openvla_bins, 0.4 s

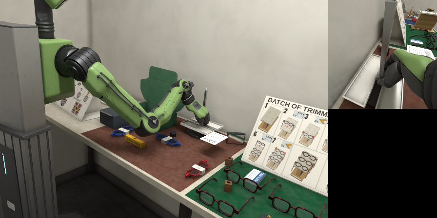R 195 67 1363, 16 72 68, 74 37 -56, 11, tips 15 28 124, 15 64 125, 6 45 63, -10 43 56. Base. Camera 578, 7 -94 -34

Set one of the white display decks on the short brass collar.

128 131 129 128 128 128 0 128 127 129 128 129 128 128 128 128 128 128 128 128 128 128
